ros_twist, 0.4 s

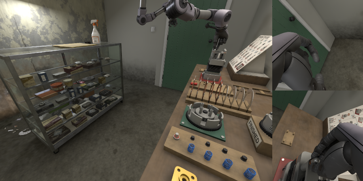R 402 -320 1035, -1 0 -100, 92 38 -1, 6, tips 14 36 124, 21 58 125, 5 55 125, -12 41 57, -27 38 53. L 430 315 1196, 0 0 -100, -100 0 0, 13, tips 15 -27 109, 23 -66 110, 5 -43 74, -11 -40 66, -27 -37 59. Base. Camera -475 -995 1143, 30 84 -46, 94 -33 1

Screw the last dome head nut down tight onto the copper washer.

right_twist: {linear: {x: 0.001, y: -0.002, z: 0.000}, angular: {x: 0.00, y: -0.01, z: -1.98}}
right_gripper: {position: 0.000}
right_thumb: {thumb_x: 0.000, thumb_y: 0.000, thumb_z: 0.000}
right_index: {index_x: 0.000, index_y: 0.000, index_z: 0.000}
right_middle: {middle_x: 0.000, middle_y: 0.000, middle_z: 0.000}
right_ring: {ring_x: 0.000, ring_y: 0.002, ring_z: -0.001}
right_little: {little_x: 0.000, little_y: 0.002, little_z: -0.004}
left_twist: {linear: {x: 0.000, y: 0.000, z: 0.000}, angular: {x: 0.00, y: 0.00, z: 0.00}}
left_gripper: {position: 0.013}
left_thumb: {thumb_x: 0.000, thumb_y: 0.000, thumb_z: 0.000}
left_index: {index_x: 0.000, index_y: 0.000, index_z: 0.000}
left_middle: {middle_x: 0.000, middle_y: 0.000, middle_z: 0.000}
left_ring: {ring_x: 0.000, ring_y: 0.000, ring_z: 0.000}
left_little: {little_x: 0.000, little_y: 0.000, little_z: 0.000}
cmd_vel: {linear: {x: 0.000, y: 0.000}, angular: {z: 0.000}}
